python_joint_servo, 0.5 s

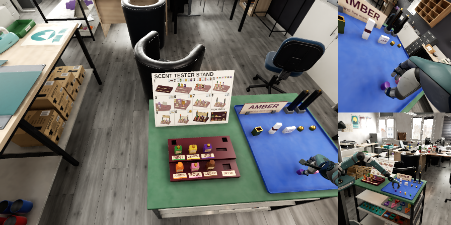R joints -40 52 84 7 -1, 570 446 57, 0 -1 -100, 76 65 0, 34, tips 15 22 124, 21 72 125, 4 71 126. Torso joints 692. Base. Head 87 53. Camera -56 248 776, 3 61 -80, 100 -5 0
arm.servo_j([-0.697, 0.909, 1.463, 0.126, -0.010])
arm.gripper.move(0.034)
arm.move_thumb(0.015, 0.022, 0.124)
arm.move_index(0.021, 0.072, 0.125)
arm.move_middle(0.004, 0.071, 0.126)
torso.move(0.692)
base.move(0.000, 0.000, 0.000)
head.move(1.520, 0.920)

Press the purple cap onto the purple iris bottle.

arm.servo_j([-0.697, 0.973, 1.446, 0.077, -0.010])
arm.gripper.move(0.035)
arm.move_thumb(0.015, 0.021, 0.124)
arm.move_middle(0.004, 0.072, 0.126)
